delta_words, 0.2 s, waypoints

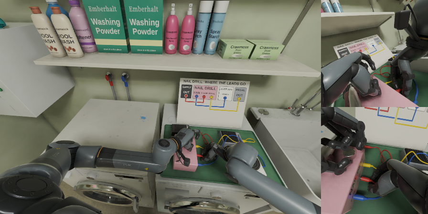R 226 604 296, -47 88 -9, 31 26 91, 7, tips 21 32 124, 25 66 125, 6 44 75, -13 41 67. L 170 532 341, 54 82 18, -44 46 -77, 15, tips 18 -24 106, 26 -68 109, 6 -44 75, -13 -41 66. Base. Camera 629, 0 66 75, 100 0 0

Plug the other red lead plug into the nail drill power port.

R down 1 away 1 tipaway 0t500500501i500500500m500500500r500500499 L right 1 down 12 tipaway 1 tipright 1 open 8t500509501i500500500m500500499r500500500 B500500500
